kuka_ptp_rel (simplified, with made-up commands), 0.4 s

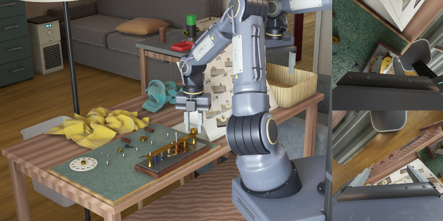R joints -34 26 -5 87 -16 77 35, 444 -42 1048, 0 0 -100, 0 100 0, 110. L joints -44 41 -61 106 20 49 128, 451 243 885, 0 0 -100, -51 -86 0, 31. Torso joints 472. Base. Camera -1151 777 1632, 89 -25 -37, -28 -96 -4

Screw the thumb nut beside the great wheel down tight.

L: PTP_REL {A1 -0.41, A2 -0.02, A3 -0.19, A4 0.32, A5 -0.18, A6 -0.34, A7 0.18}
L: GRIP(0.0)
